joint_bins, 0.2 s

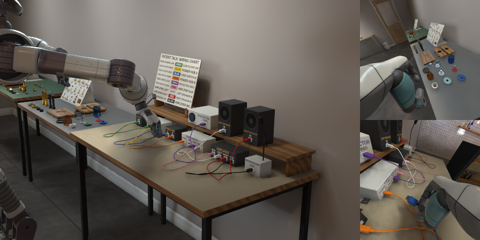R joints 97 37 -108 89 -122 95 -15, 745 -278 864, 24 -1 -97, -18 -98 -4, 0, tips 25 49 133, 28 65 135, 9 56 78. L joints 123 79 -120 123 -130 95 -38, 569 513 1036, 25 0 -97, 0 -100 0, 11, tips 24 -36 133, 26 -80 135, 8 -54 93. Torso joints 525. Base. Camera -507 -2199 1571, 57 78 -26, 81 -59 0

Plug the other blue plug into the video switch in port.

128 135 124 124 120 119 116 0 128 128 128 128 128 128 128 128 128 128 128 128 128 128 128 128 24 128 128 128 128 128 128 128 128 128 128 128 128 128
